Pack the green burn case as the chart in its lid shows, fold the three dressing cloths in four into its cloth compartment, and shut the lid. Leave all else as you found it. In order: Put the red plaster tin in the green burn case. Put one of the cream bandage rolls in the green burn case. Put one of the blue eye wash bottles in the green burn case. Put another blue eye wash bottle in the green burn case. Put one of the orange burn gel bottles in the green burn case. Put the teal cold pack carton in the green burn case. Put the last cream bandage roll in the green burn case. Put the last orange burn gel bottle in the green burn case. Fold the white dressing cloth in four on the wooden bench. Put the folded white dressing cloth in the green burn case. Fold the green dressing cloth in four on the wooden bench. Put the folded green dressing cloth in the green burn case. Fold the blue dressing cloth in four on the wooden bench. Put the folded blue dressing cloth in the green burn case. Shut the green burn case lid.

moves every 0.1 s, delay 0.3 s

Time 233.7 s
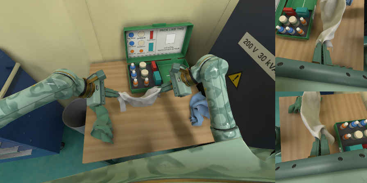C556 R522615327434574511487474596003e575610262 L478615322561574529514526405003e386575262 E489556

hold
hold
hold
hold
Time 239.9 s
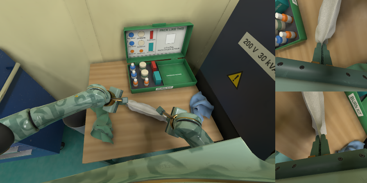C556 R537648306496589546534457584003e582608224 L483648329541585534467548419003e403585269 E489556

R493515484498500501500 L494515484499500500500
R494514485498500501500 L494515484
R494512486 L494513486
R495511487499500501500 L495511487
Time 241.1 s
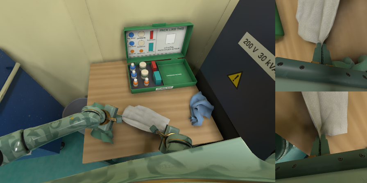C556 R531661291494591541535463586003e582605216 L476661314541585533467547418003e398591257 E489556

hold
R501496501 L500497501
R502492504500500499500 L501493502499499501500
R503487507 L502487504499498502500
R504482510501499498500 L503482505498498503500
R505476512501498497500 L503478507498497504500
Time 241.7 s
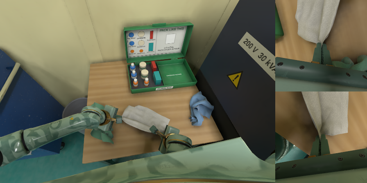C556 R531661291494591541535463586003e582604215 L476661314541585533467547418003e398591257 E489556

R506472514500498497500 L504474509497496504500
R506471516500498497500 L504473509497496504500
R506472516500498497500 L503473509497496505500
R505473518500498497500 L503473511498495505500
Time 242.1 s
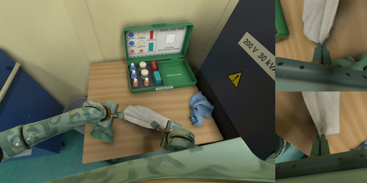C556 R533654295496591542532461586003e581605217 L477655316536587532468544416003e398589260 E489556

R505474519500498497500 L502474512498495504500
R504476521499497497500 L501475513498495504500
R503476522499497497500 L500475514498495505500
R503477522499497497500 L500475516498494505500
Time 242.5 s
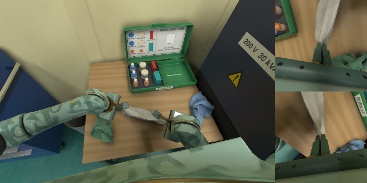C556 R535642302499591542528460587003e575609221 L478643320528591531471539412003e401585267 E489556

R503477522498498498500 L500475516499494504500
R503476523498497497500 L500475516499494504500
R502477522499497497500e473503533 L499476515499494504500
R502479520499498497500e483501532 L499478514499495504500
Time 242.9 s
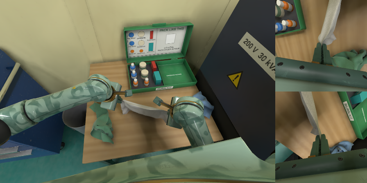C556 R536632311501591541523460589003e565612230 L479633326520593530476535409003e404580274 E489556

R503482517499498498500e488500529 L500481512499496504500
R502487512e491499521 L500486508499497503500
R502491508500499499500e494499513 L499491505
Re498499507 L499496502500499501500
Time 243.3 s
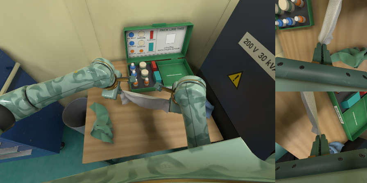C556 R538623320503592538518462591003e553614243 L478623332512594531481532407003e408573281 E489556

L500498500
hold
hold
L500500500
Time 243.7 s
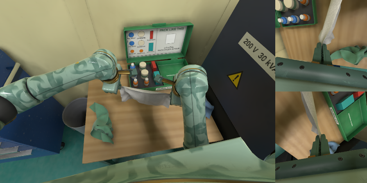C556 R538619324503593537516463591003e551614249 L478619335509595530483531406003e410570284 E489556

hold
hold
hold
hold
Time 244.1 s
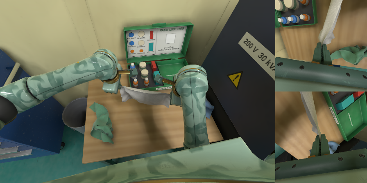C556 R538619324503593538516462591003e551613249 L478619335508595530483531406003e410570284 E489556

hold
hold
hold
hold
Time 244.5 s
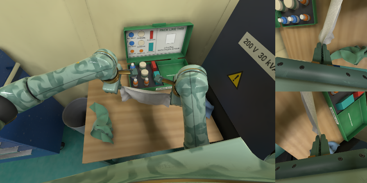C556 R538619324503593538516462591003e551614249 L478619335509595530483531406003e410570284 E489556

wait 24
L499500500
R502499500 L498500500
R503499500 L497499500
R503500499 L497499500
R503500499 L497499500
R503500499 L497500500
R503499499
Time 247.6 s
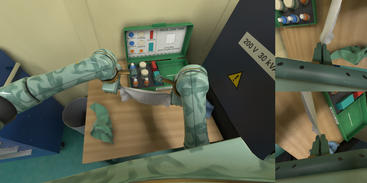C556 R539619324503593538516462591003e551614249 L478619335509595530483531406003e409570284 E489556

hold
hold
hold
hold
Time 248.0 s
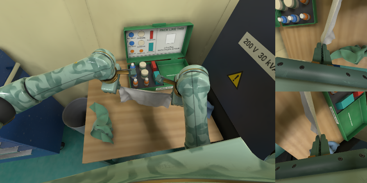C556 R539619324503593538516462591003e551614249 L477619335509595530483531406003e409570283 E489556

hold
hold
hold
hold
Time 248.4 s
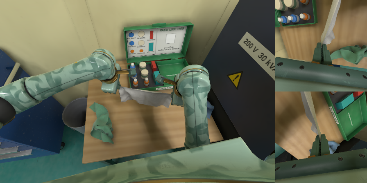C556 R539619323503593538516462591003e551614249 L477619335509595530483531406003e409570283 E489556

R504501501 L500500502
R507502502500501499500 L503501504501500500500
R511503504500502499500 L507503507502501500500
R514505506501503499500 L510505510502502500500
R516507507502504500500 L513506513503503500500
R518508506502504499500 L515506514503503500500
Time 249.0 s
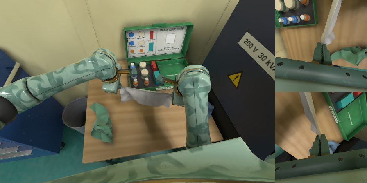C556 R541619324503593538517462591003e552614249 L479619336510595531483532407003e410570284 E489556

R516510503502503499500 L514507512504502500500
R512512500502502499500 L511509509504502500500
R507514494 L507511503504502500500
R502515490502501499500 L503513498504501500500
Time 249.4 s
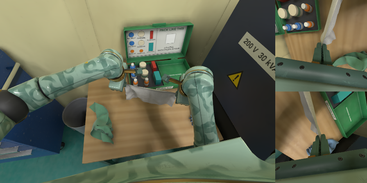C556 R546622327506592540521460589003e560614250 L485622341512594533479535409003e415572285 E489556

R499516487 L499516492505500500500
R498517484 L497517488504500499500
R497517482 L495518484503500499500
R496516480 L494518482503500500500
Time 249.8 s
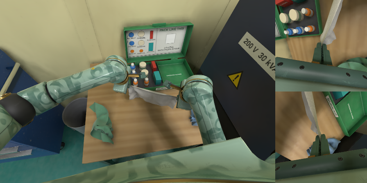C556 R548628325507590542522457588003e570613245 L488627342513592538478540411003e418575285 E489556

R496516479 L494518480
R495517478 L494517479501500500500
R495517478 L493517478501500500500
R495516478 L493518478
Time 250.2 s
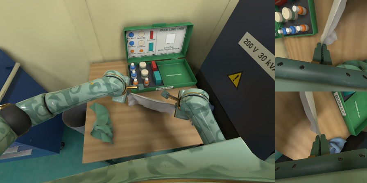C556 R547635318507590542522457588003e576612237 L486634335514590542478544413003e414580280 E489556

R496516478499501500500 L493518478
R496516478 L493517478
R496517478499500500500 L493517478501500500500
R496517478 L494518478
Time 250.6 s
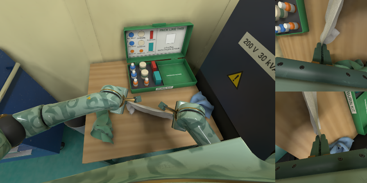C556 R544642309507590543522457588003e581609230 L484641326515589543478545413003e410585274 E489556

R495516478 L494518478
R495516478499500500500 L493517477501499501500
R495516478 L493517477e493506486
R496516478 L494517478501500500500
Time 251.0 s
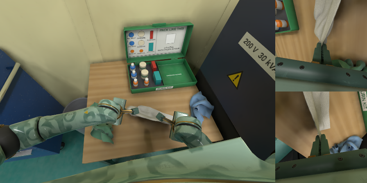C556 R542649299507591542522458588003e584606222 L482649316515589544478546414003e406590266 E489556

R496515479499500501500 L494517480
R496514481 L494515481
R496512483498500500500 L494513483
R497511485498500500500 L495511485
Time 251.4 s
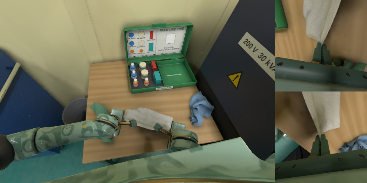C556 R540655292507591541522459588003e586604218 L480655308515588545479547414003e404592262 E489556

R498509487498500500500 L496509488
R499507490498500500500 L497507491
R499504493 L498505494
R500503495499500500500 L498503496
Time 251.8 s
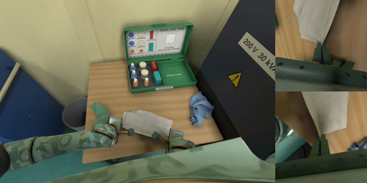C556 R538661285506592539522461589003e587602215 L478661301515588545479547414003e402595256 E489556

hold
hold
hold
R500499499500500500505 L499500500501500500510
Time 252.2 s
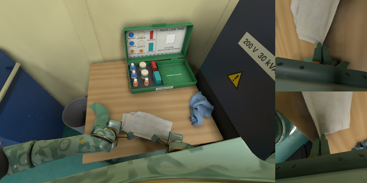C556 R538662283506593537522462590003e587602214 L477662299515588545479547414003e402595254 E489556

R500499499500500500508 L499499500501500500508
R500499498 L499499499
R500499498499500500506 L500498498500500501506
R499498497 L500498497
R499498497499500500505 L500498497500500500509
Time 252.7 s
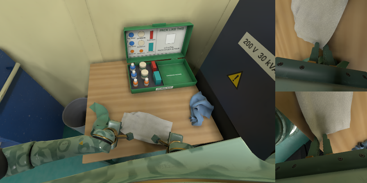C556 R538662283506593537522462590011e587602214 L477662299515588545479548415010e401595254 E489556

R499498497 L499498497
R500498497499500501505 L499498497500500500506
R500498497 L499498497
R500498497499500500504 L499498497500500500504
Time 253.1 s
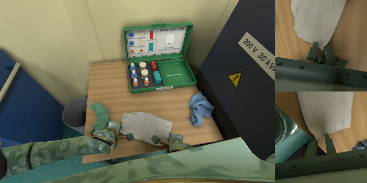C556 R538661282506593536522463590022e587602213 L477662298514588545478547415021e401595253 E489556

R499498497499500500500 L499498497
R499497497 L499497498
R501494497498500501500 L498494499499500500500
R503491498497500501505 L498491500499500499504
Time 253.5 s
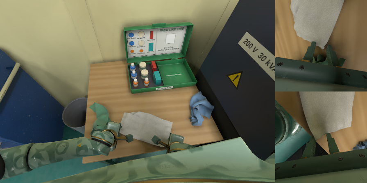C556 R538661280505593535523465591031e587601212 L476661297515588545478548415031e400595253 E489556

R505488500497500502500 L496488502498500499500
R506486500497499503500 L495485503498501499500
R506485501497499502500 L495485503498501499500
R506486500497499502500 L495486503
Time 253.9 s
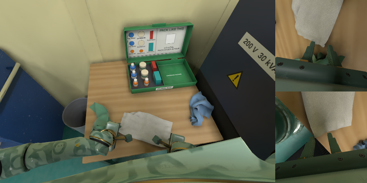C556 R538658279504594533523467592036e587601211 L476659296515588545479547414035e399594253 E489556

R504490500497500502500 L496490503499500499500
R503493500 L498493502
L499496501499501500500
R501499501
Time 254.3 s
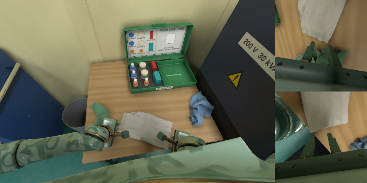C556 R541652280500596528523473593036e588600210 L473652297517589542479545413035e395591254 E489556

L500500500500500500500
hold
hold
R499499501499498500500 L501499499499498500500
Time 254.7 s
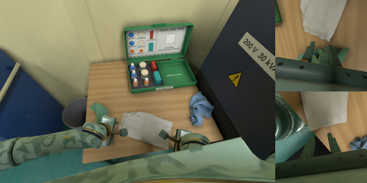C556 R541651280499596527524474594036e588600210 L473651298517590541478544413035e395590254 E489556

R498499504499496500500 L502499498498496499500
R497498507498492501500e506505514 L504499497497493499500
R497498510498489501503 L506498496497490498503
R496497513497486501500 L508497496496487497500e511507501
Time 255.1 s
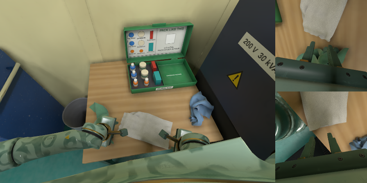C556 R541651280499596526523474594036e588600211 L473651298517590541479544413035e395590254 E489556

R495497515497485501500 L508497495495485497500
R494497516496484501500 L508498494494484497500
R494497516496483501500 L509497494494484497500
R494497516497483501500 L509497494494484497500
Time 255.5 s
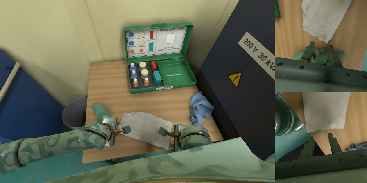C556 R540650284495597523509477597039e590602218 L475650296514591539493540409038e398593254 E489556

R495497516497483501500 L509497494494485497503
R494497515496483501500 L509497494494485497500
R495497515496484501500 L509497495495484497500
R494497515496484501500 L509498494495484497500
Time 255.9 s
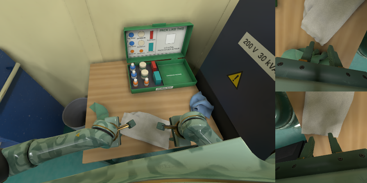C556 R537649292488598515483483597039e592606232 L479649293510594533519531407040e406598253 E489556

R494497514497483501500 L510499494495484497500
R492499513497483501500 L511500495496484496500
R490502511497483500500e492503523 L513502496497484496500
R487504509498483499500 L514505497499484496500
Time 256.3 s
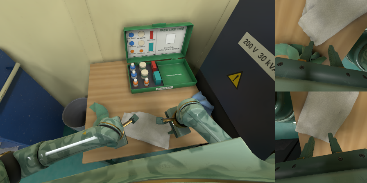C556 R535648297485599507463488592039e592607242 L483648292507596528538523410041e410601252 E489556

R485506508498483499500 L515507497500484495500
R484507507498484499500 L516507498501484495500
R484507507499484499500 L516507498501484495500e515507494
R484507506499483499500 L516508498501484495500
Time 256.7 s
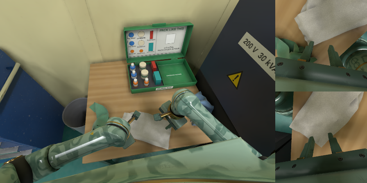C556 R531649302484599499442491581039e589607252 L488649290506597525559516421041e417605250 E489556

R485507506499483499500 L517508498501485494500
R484507507498483498500 L516508498500484494500
R484507507498484498500 L516507498500484495500
R484507507499484499500e481501513 L516507498501484495500
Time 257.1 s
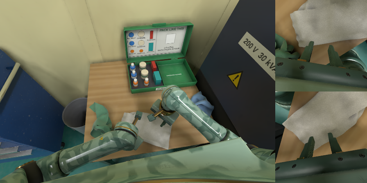C556 R524652305487599493424494564039e583608260 L494652289507596527577512437041e424608246 E489556

R485507506499484499500 L516508498501484495500
R486506506499485499500 L514507498501486495500
R488506505499487499500 L512505499501488496500
R492504504499491499500 L508504499501492497500
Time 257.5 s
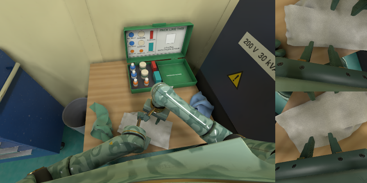C556 R518655308491599488411498545039e576609267 L501655289508595530590506457041e431610242 E489556

R495502502500494499500 L506502499500495498500
L503501499500497499500
R499500500
hold
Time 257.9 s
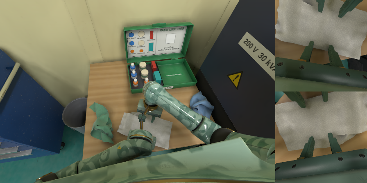C556 R513658310496599485404500527039e570608272 L506658288508594532596501473041e437612239 E489556

hold
R500502501 L499502499
R500505501 L499504498
R500508502500500501500 L499505497
R501509502 L500506497
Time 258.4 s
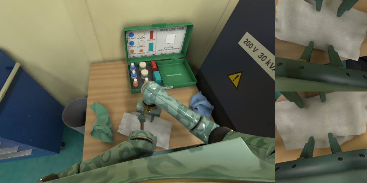C556 R512658310497599485403500525039e569608273 L507658288508594532597500476041e438612239 E489556

R501510502 L500507498
R501509501 L500507499499501500500
R500507501 L499505499
R500505500 L500504499
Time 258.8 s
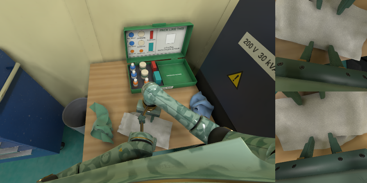C556 R513662311496599485403500525039e569608273 L507661287508594532597500476041e437612238 E489556

L500503499
R500502499 L500501500501500500497e498499503
R500501500
hold
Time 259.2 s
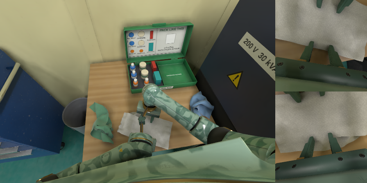C556 R513664311496599485403500525039e569608273 L507663287508595531597500475041e437612238 E489556

hold
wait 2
L500501500500500500503
hold
R500501499
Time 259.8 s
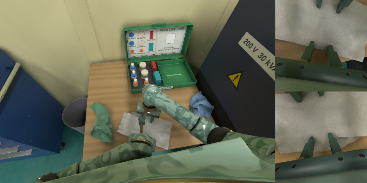C556 R512665312496599485403499525039e569608273 L507663287508594532597500475038e436612239 E489556

R500502498 L500501500499500500497
hold
R499503498
hold
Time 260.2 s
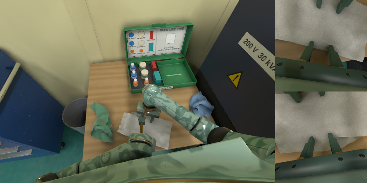C556 R512665311496599485403499525039e569608273 L507663287509594532597500475039e436612239 E489556

hold
R500503498
L500501500500500501503
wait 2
L500501500500500500497
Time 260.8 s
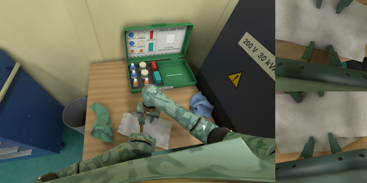C556 R512665311496599486403500525039e569608272 L507663287509595531597499475038e436612240 E489556

hold
hold
hold
R500503498499500500497 L499501500500500500497
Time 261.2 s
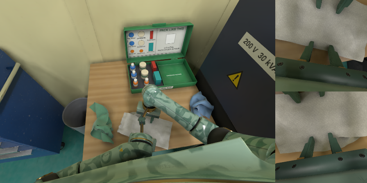C556 R512665311496599486403500525039e569608272 L507663287508595531597500475038e437612240 E489556

hold
hold
hold
R500503498499500500496 L500501500500500501497
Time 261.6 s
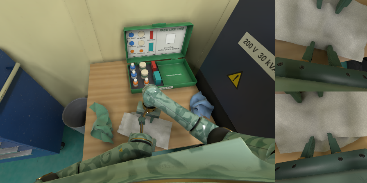C556 R512665311496599485403500525036e569608272 L507663287508595531597500475035e436612240 E489556

L500501500500500501497
R500503498499500500497 L500501500500500500497
hold
hold
hold
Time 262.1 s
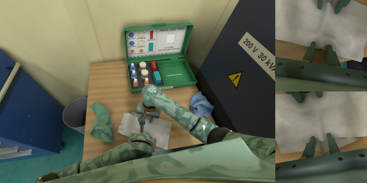C556 R512665311496599485403500525032e569608273 L507663287508595531597500475032e437612240 E489556

R500503499500500500497 L499501500500500500497
hold
hold
hold
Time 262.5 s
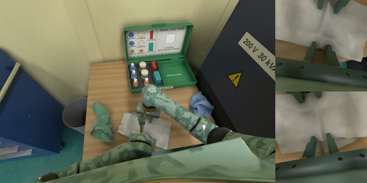C556 R512665311496599485403500525027e569608272 L507663287509595532597500475026e436612239 E489556

R500503499499500500496 L500501500500499501496
hold
R500503499500500500497
hold
R501503499500500500497 L500501500500500500496
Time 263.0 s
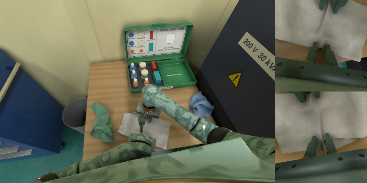C556 R512665311496599485403500525023e569608273 L507663287508594532597500475023e436612239 E489556

hold
R501503499499500500500
hold
hold
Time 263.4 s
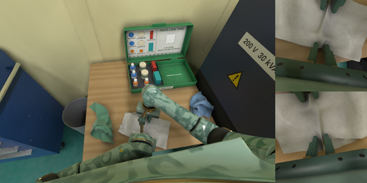C556 R512665311496599486403499524018e569608272 L507663287508594532597500476019e437612239 E489556

hold
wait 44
R501503499500500500496 L500501500500500500495
hold
hold
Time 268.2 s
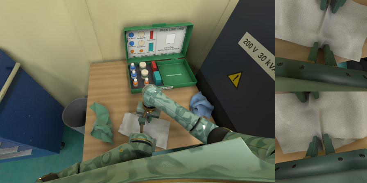C556 R512665311496599485403499524018e569608272 L507663287508594532597500476019e437612239 E489556

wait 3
R500502499499500500497 L499500500500500500497
R500501499499500500496 L499499500500500500508
L500499500499500500497
R501501499500500500497
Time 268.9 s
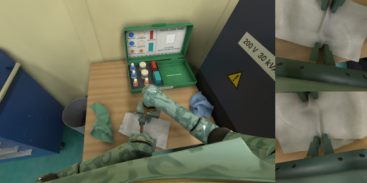C556 R512665311496599485403499524014e569608272 L507663287508594532597500476014e437612239 E489556

L500500500500500500497
hold
R500501500
hold
